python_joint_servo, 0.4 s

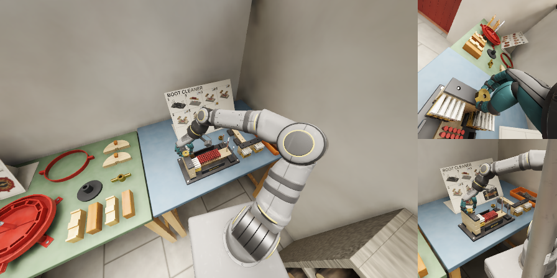R joints -121 -35 -99 111 0 49 -69, 417 154 142, 0 0 -100, 8 100 0, 23, tips 12 20 105, 20 55 105, 5 55 106. Torso joints 506. Base. Camera 19 140 657, 66 -16 -74, -23 -97 0
arm.servo_j([-2.113, -0.605, -1.720, 1.930, 0.001, 0.852, -1.209])
arm.gripper.move(0.023)
arm.move_thumb(0.012, 0.020, 0.105)
arm.move_index(0.020, 0.055, 0.105)
arm.move_middle(0.005, 0.055, 0.106)
torso.move(0.506)
base.move(0.000, 0.000, 0.000)

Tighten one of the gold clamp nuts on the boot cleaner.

arm.servo_j([-1.332, -0.187, -0.982, 2.246, 0.014, 0.380, -0.271])
arm.gripper.move(0.008)
arm.move_thumb(0.018, 0.039, 0.099)
arm.move_index(0.018, 0.044, 0.102)
arm.move_middle(0.005, 0.048, 0.102)
